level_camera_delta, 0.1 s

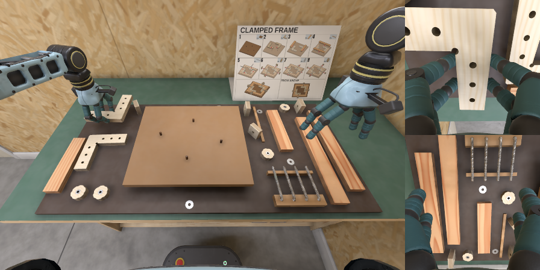R 337 333 275, 0 98 -21, -100 0 0, 112, tips 19 -66 131, 19 66 131, -19 66 131, -19 -66 131. L -373 457 450, 0 100 0, -2 0 -100, 33, tips 19 25 130, 19 -24 131, -19 -25 131, -19 25 131. Base. Head 0 52. Camera 528, 0 79 61, 100 0 0

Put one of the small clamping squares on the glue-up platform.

R500500500500500500500t500500500i500500500m500500500r500500500 L526462485500520500485t500477491i500535482m500536482r500464482 E500500
